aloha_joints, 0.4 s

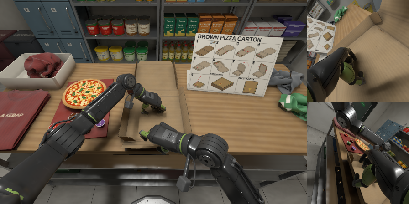R joints 2 20 -31 139 33 -69 -9, 320 7 93, 21 32 -92, 49 78 38, 25, tips 14 20 106, 16 75 107, 6 44 74, -10 40 66, -22 39 59. L joints 50 11 -48 66 73 -75 -57, 522 -1 7, 0 -2 -100, 0 100 -2, 26, tips 19 -18 108, 16 -75 108, 6 -43 74, -10 -40 66, -21 -39 60. Torso joints 430. Base. Head 0 49. Camera 101 -1 577, 66 0 -75, 0 -100 0
[0.879, 0.201, -0.833, 1.144, 1.270, -1.312, -0.990, 0.27, 0.019, -0.018, 0.108, 0.016, -0.075, 0.108, 0.006, -0.043, 0.074, -0.010, -0.040, 0.066, -0.021, -0.039, 0.060, 0.040, 0.348, -0.549, 2.427, 0.573, -1.207, -0.157, 0.26, 0.014, 0.020, 0.106, 0.016, 0.075, 0.107, 0.006, 0.044, 0.074, -0.010, 0.040, 0.066, -0.022, 0.039, 0.059, 0.430, 0.000, 0.000, 0.000, -0.002, 0.850]

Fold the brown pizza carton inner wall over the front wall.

[0.849, 0.393, -0.760, 1.486, 1.338, -1.446, -0.833, 0.27, 0.017, -0.019, 0.106, 0.016, -0.075, 0.108, 0.006, -0.044, 0.074, -0.010, -0.040, 0.065, -0.021, -0.039, 0.059, 0.299, 0.465, -0.495, 2.345, 1.015, -1.363, -0.277, 0.26, 0.017, 0.019, 0.106, 0.017, 0.075, 0.107, 0.006, 0.043, 0.074, -0.010, 0.040, 0.066, -0.021, 0.039, 0.059, 0.431, 0.000, 0.000, 0.000, 0.001, 0.848]
